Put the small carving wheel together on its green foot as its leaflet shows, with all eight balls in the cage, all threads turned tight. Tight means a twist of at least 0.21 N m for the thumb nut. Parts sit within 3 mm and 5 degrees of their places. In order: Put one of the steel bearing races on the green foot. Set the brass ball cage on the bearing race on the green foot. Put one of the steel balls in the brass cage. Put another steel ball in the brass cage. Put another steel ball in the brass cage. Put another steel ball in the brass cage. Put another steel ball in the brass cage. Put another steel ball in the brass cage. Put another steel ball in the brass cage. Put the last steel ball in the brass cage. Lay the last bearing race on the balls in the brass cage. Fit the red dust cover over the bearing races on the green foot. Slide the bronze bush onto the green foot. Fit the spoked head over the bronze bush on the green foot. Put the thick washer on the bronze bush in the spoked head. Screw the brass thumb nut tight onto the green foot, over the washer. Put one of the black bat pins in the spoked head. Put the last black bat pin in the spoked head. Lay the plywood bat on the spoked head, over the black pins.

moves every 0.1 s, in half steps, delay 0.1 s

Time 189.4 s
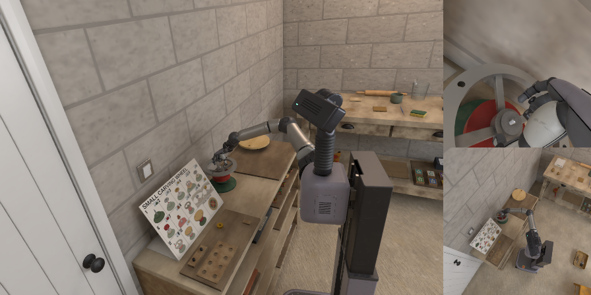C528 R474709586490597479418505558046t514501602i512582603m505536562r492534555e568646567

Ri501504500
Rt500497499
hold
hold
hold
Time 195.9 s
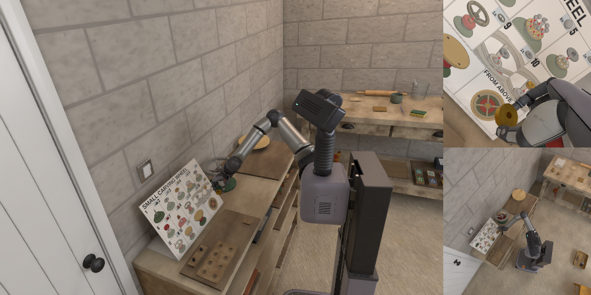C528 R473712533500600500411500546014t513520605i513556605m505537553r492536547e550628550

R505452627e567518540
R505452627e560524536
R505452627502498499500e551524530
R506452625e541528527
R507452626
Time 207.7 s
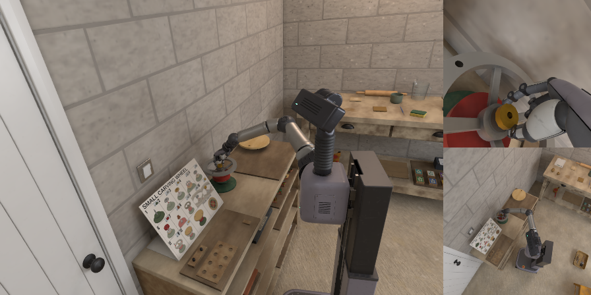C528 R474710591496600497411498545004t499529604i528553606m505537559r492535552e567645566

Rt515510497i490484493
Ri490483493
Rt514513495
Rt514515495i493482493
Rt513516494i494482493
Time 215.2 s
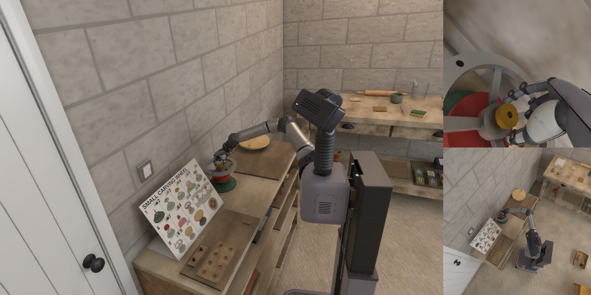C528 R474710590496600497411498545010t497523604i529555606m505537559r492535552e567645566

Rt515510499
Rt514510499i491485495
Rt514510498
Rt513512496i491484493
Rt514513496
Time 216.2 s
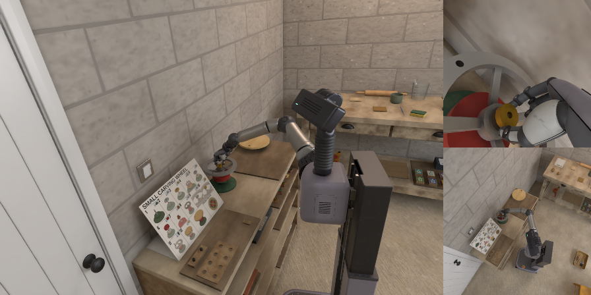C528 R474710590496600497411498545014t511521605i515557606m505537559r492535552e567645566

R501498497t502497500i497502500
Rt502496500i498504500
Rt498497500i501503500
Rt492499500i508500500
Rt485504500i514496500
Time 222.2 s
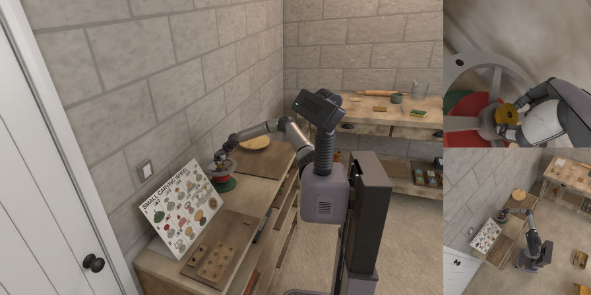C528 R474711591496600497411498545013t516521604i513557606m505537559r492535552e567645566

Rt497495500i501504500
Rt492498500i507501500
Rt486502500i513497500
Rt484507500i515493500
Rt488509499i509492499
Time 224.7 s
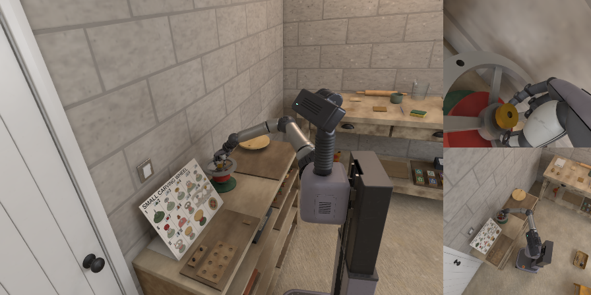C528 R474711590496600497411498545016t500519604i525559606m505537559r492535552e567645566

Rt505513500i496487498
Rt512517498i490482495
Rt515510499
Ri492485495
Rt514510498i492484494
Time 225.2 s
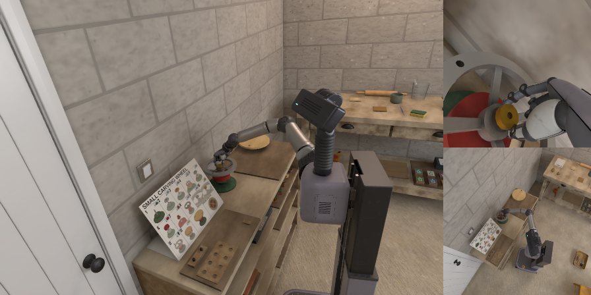C528 R474711590496600497411498545005t500527604i527553606m505537559r492535552e567645566

Rt514512496i491484493
hold
Rt514515495i492483493
Rt513517494
Rt513518494i495481493
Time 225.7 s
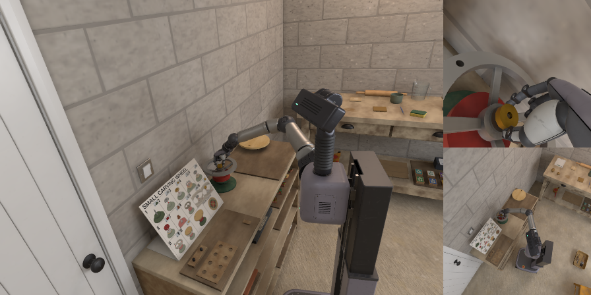C528 R474711591496600497411498545011t505522605i521556606m505537559r492535552e567645566

hold
Rt504499500i495500500
Rt502497500i497503500
Rt501495499i498504499
Rt499496499i502503499
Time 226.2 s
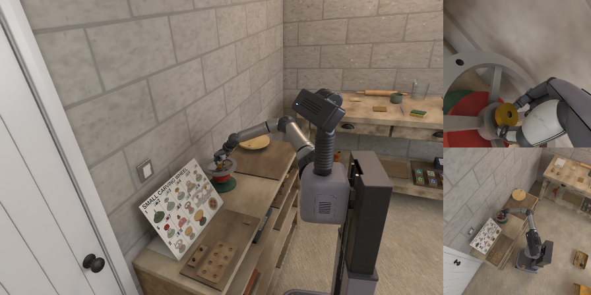C528 R474711591496600497411498545016t513519605i512559606m505537559r492535552e567645566

Rt492499500i508500500
Rt485504500i514496500
Rt484508500i514493500
Rt491509500i508492500
Rt502512500i500489499
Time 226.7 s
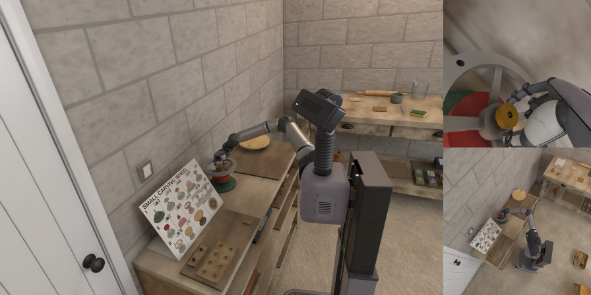C528 R474711590496600497411498545015t500519604i525558606m505537559r492535552e567645566

Rt511516499i492483496
Rt513516497i489481493
Rt514510499i491484495
Rt514509498i492484494
Rt515510498
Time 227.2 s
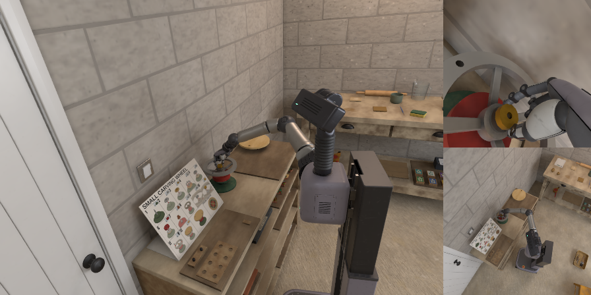C528 R474711591496600497411498545005t500528604i525554606m505537559r492535552e567645566

Rt514512496i492483493
Rt514513495
Ri492482493
Rt513516494
Rt512517494i496481493
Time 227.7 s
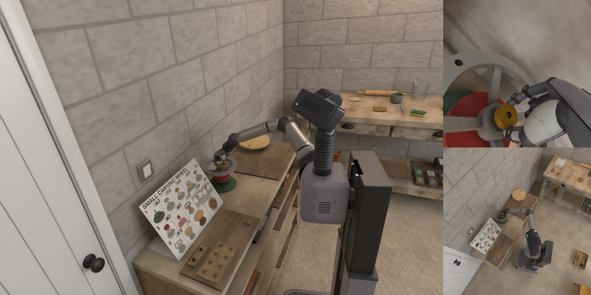C528 R474711591496600497411498545011t506523604i520556606m505537559r492535552e567645566

hold
Rt504498500i498501500
Rt502495500i498504500
Rt500495500i499504500
R500498496t495497500i505502500
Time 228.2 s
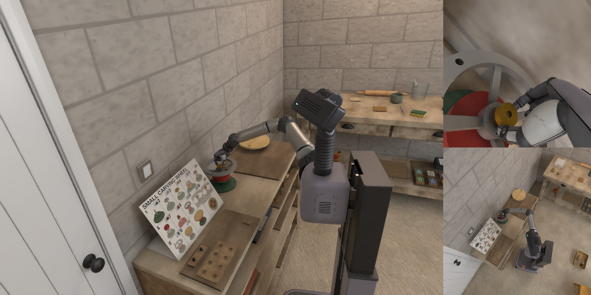C528 R474711591496600497411498545016t513519604i512559606m505537559r492535552e567645566

Rt487501500i512498500
Rt484506500i516494500
Rt487508499i511492499
Rt497510500i503490499
Rt507514499i494485497
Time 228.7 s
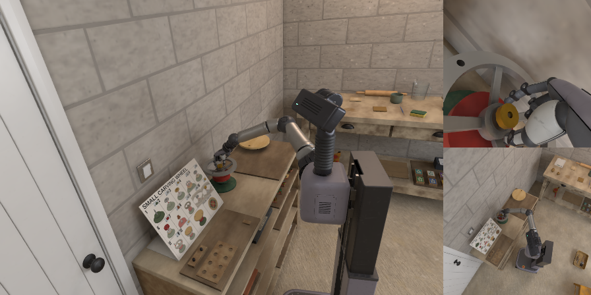C528 R474711590496600497411498545013t498521604i528557606m505537559r492535552e567645566

Rt513517498i490481494
Rt515510499i491484495
Ri491484494
Rt514510498i490484494
Rt514511497i491483493
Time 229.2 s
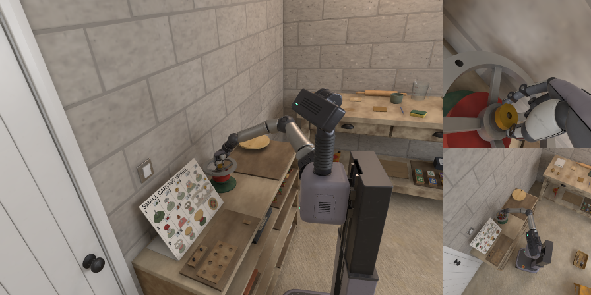C528 R474711591496600497411498545006t502527605i527554606m505537559r492535552e567645566

Rt514513495i492483492
Ri493482492
Rt514515494i493482493
Rt513517494
Ri498480494
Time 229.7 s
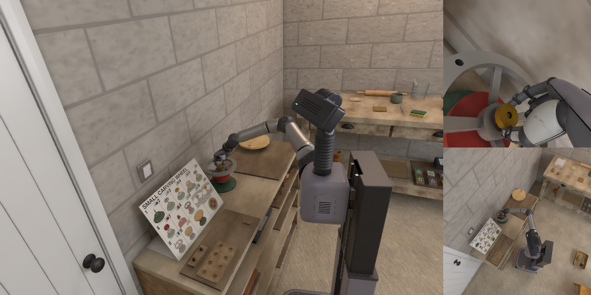C528 R474711591496600497411498545012t508522604i517557606m505537559r492535552e567645566

Rt504498500i496500500
Rt503495500i497503500
Rt502494500i498504500
Rt498496500i503502500
Rt490500500i509499500
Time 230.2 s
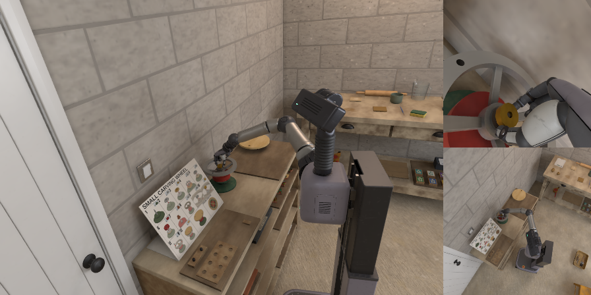C528 R474711590496600497411498545018t514518604i512561606m505537559r492535552e567645566

Rt485505500i515495500
Rt485508499i514493499
Rt493509500i507492499
Rt503512500i497488498
Rt512516498i491482495
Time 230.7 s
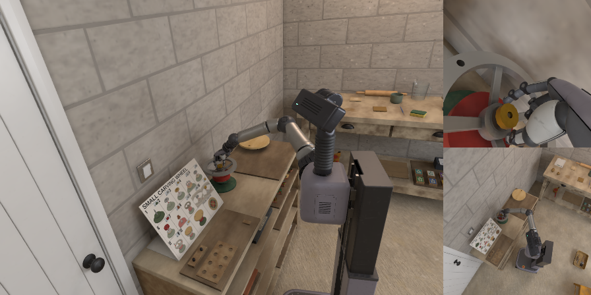C528 R474711590496600497411498545011t497523604i529556606m505537559r492535552e567645566

Rt513516497i490481494
Rt514510499i491484495
Rt514509498i490484494
Rt514510497
Rt514512496i491483493
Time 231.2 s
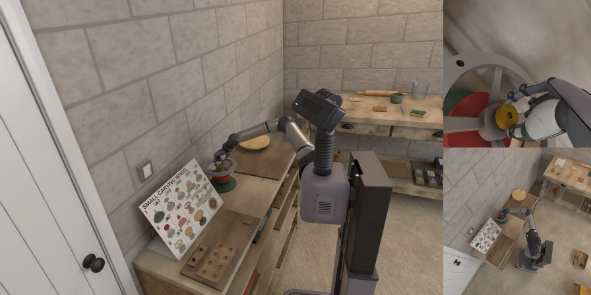C528 R474711590496600497411498545006t502526605i527554606m505537559r492535552e567645566

Rt513514495i491483493
Rt513516494
Rt512517494i494481493
hold
Rt507519494
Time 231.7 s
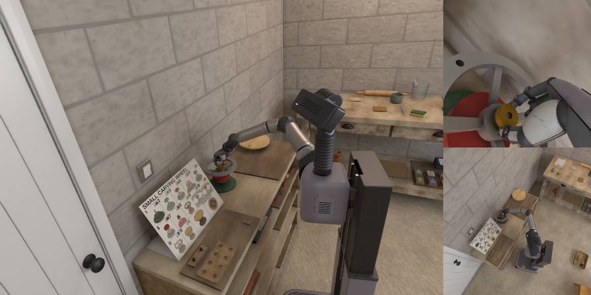C528 R474711591496600497411498545013t511521605i516557606m505537559r492535552e567645566

Rt500498500i498502500
Rt499495500i499504500
Rt497495499i500504499
Rt492498499i507501499
Rt486502500i513497500
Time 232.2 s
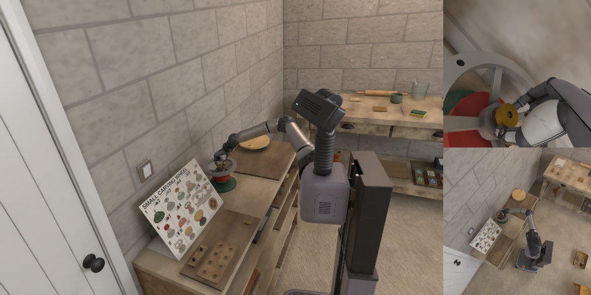C528 R474711590496600497411498545019t514517605i512561606m505537559r492535552e567645566

Rt484507500i515493500
Rt489509500i510492500
Rt499511500i501489499
Rt509515499i493485497
Rt513517497i489482494
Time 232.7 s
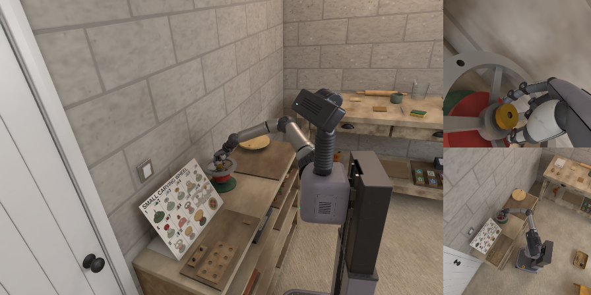C528 R474711590496600497411498545006t498527605i528553606m505537559r492535552e567645566

Rt514510499i491485495
Rt514509498
Rt515510498i493485494
Rt514512496i492484493
Rt514514495i492483493
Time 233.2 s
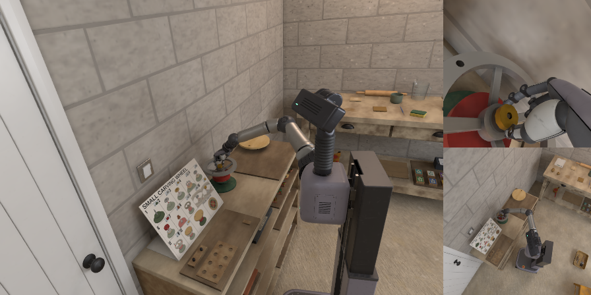C528 R474711591496600497411498545008t503525605i524554606m505537559r492535552e567645566

Rt513515494i493482493
Rt512517494i494482493
hold
hold
Rt502499500i498501500
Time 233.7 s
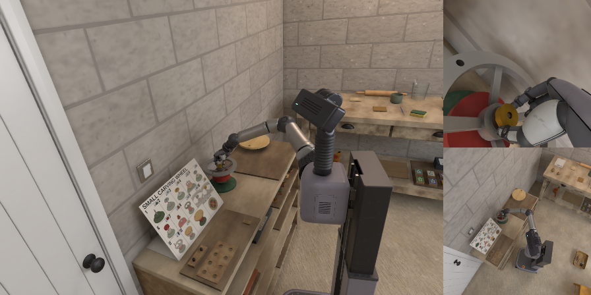C528 R474711591496600497411498545014t512521605i514557606m505537559r492535552e567645566

Rt500496499i498504500
Rt500496499
Rt495497500i504502500
Rt489500500i511499500
Rt484505500i515495500
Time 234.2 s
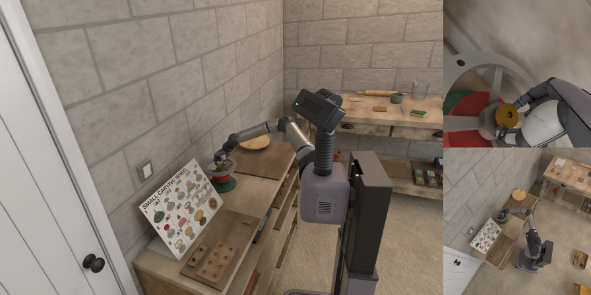C528 R474711590496600497411498545020t513517604i513561606m505537559r492535552e567645566

Rt486508500i513493500
Rt495510500i505490499
Rt506514499i496486497
Rt512517498i490482495
Rt514510499i490484495
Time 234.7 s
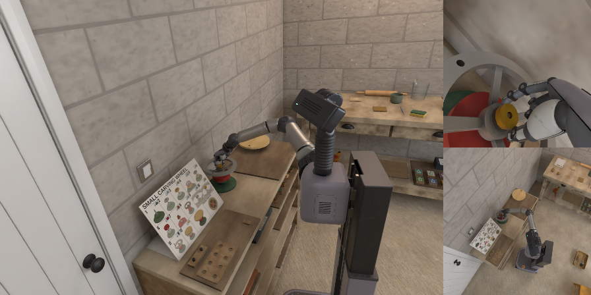C528 R474711590496600497411498545005t499527604i528552606m505537559r492535552e567645566

Rt514510499
Rt514510498i492485494
Rt514512496i492484493
Rt514514495
Ri492483493
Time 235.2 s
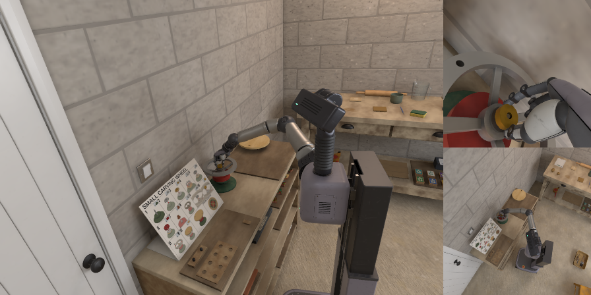C528 R474711590496600497411498545008t503525605i524554606m505537559r492535552e567645566

Rt513516494
Rt512518494i494481493
hold
Rt503500499i497500499
R501498497t501498499i500503500
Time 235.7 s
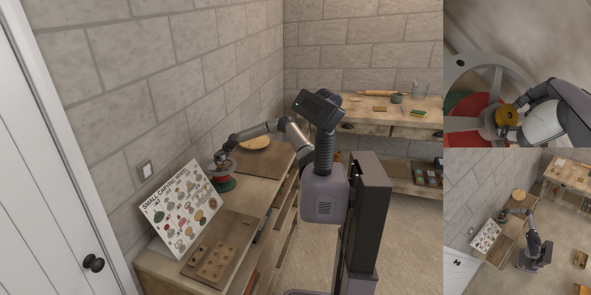C528 R474711591496600497411498545014t513520605i512557606m505537559r492535552e567645566

Rt500496499i499504500
Rt498497500i502503500
Rt491499500i508500500
Rt485503500i514496500
Rt484507500i514493500
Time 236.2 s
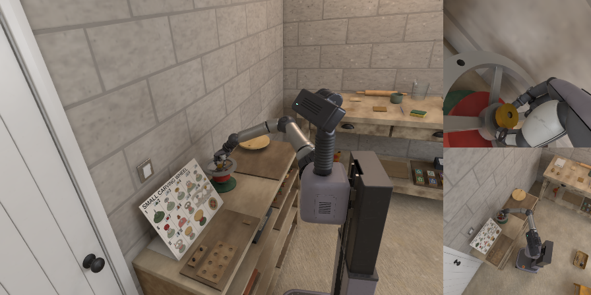C528 R474711590496600497411498545020t511516604i515561606m505537559r492535552e567645566

Rt491509500i508492500
Rt502512500i500489498
Rt511516499i492484496
Rt513517497i489481493
Rt514510499i491484495
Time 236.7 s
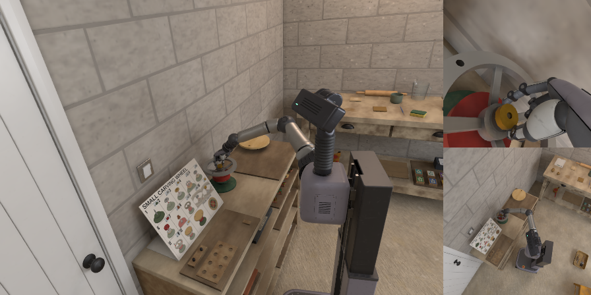C528 R474711591496600497411498545005t499528604i527553606m505537559r492535552e567645566

Rt515509498i493484494
Ri493484494
Rt514512496i492483493
Rt514513495i492483493
Ri493482493
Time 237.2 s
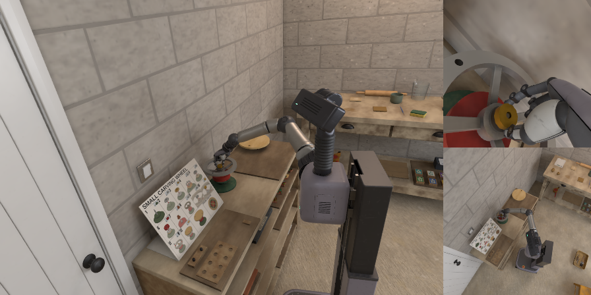C528 R474711591496600497411498545008t504525605i523555606m505537559r492535552e567645566

Rt513516494
Ri496481493
Ri499481494
Rt503498500i498501500
Rt502495500i500505500
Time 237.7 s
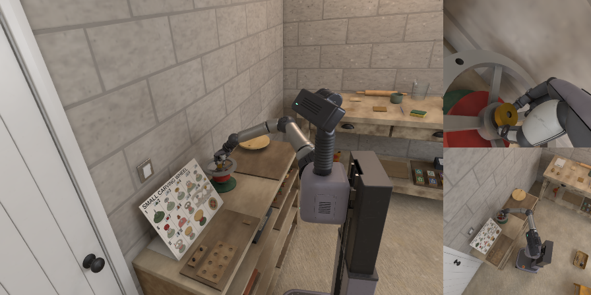C528 R474711591496600497411498545013t513521604i512557606m505537559r492535552e567645566

Rt500495500
Rt495497500i505502500
Rt487501500i511498500
Rt484506500i515494500
Rt487509500i511492500
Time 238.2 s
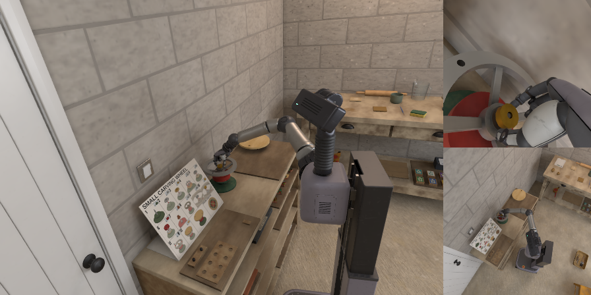C528 R474711590496600497411498545019t505517605i520560606m505537559r492535552e567645566

Rt497511500i504490499
Rt508515499i495485497
Rt514517497i490481494
Rt515510499i490484495
Rt514509498i490484494
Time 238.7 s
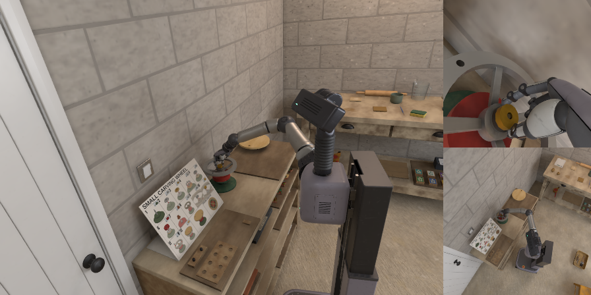C528 R474711590496600497411498545003t499529604i528553606m505537559r492535552e567645566

Rt514510498
Rt513512496i491483493
Rt513514495
Rt513515494
Rt512517494i495481493
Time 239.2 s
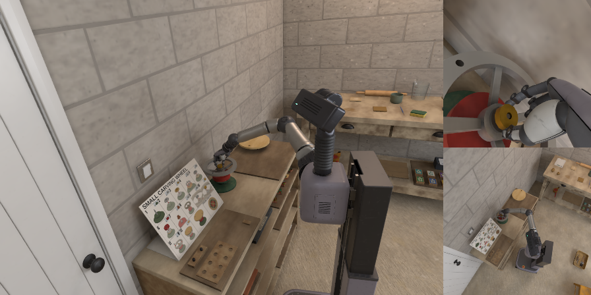C528 R474711591496600497411498545011t506523605i521556607m505537559r492535552e567645566

Rt511518494i495481493
hold
Rt503499499i497500499
Rt500496499i499503500
Rt499495500i499504500
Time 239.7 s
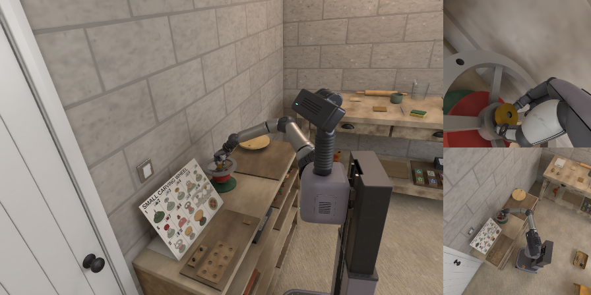C528 R474711591496600497411498545014t515520605i512558606m505537559r492535552e567645566

Rt496497500i503503500
Rt489500500i509500500
Rt484505500i515495500
Rt485508500i514493500
Rt493509500i507491499
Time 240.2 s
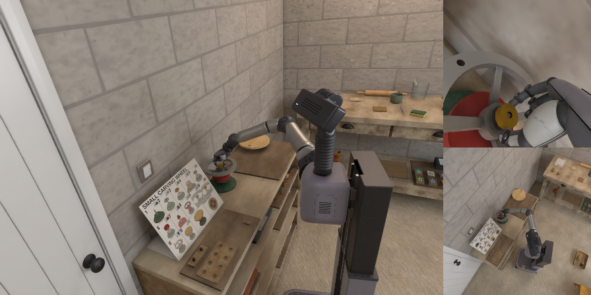C528 R474711590496600497411498545017t501518605i524559606m505537559r492535552e567645566

Rt504513499i497487497
Rt512517498i491483495
Rt513516497i490482494
Rt514509499i491485495
Rt514509498
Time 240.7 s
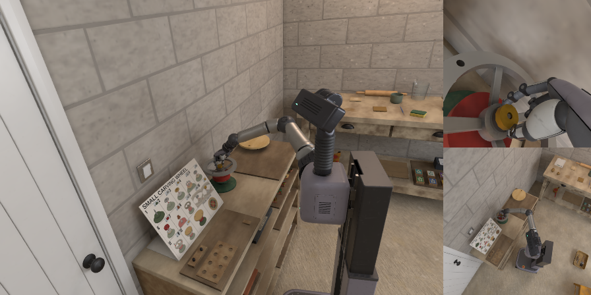C528 R474711590496600497411498545004t500528604i527552606m505537559r492535552e567645566

Rt514510497i491484494
Rt514513496i492484493
Rt514515495i492483493
Rt513516494
Rt512518493i495482493
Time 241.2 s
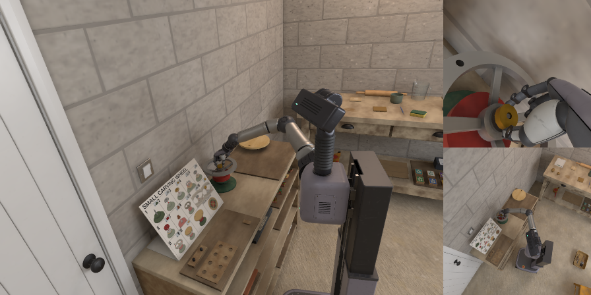C528 R474711591496600497411498545011t506523605i521556606m505537559r492535552e567645566

hold
Ri499481494
Rt502498500i498502500
Rt500495500i498505500
Rt498496500i500504500
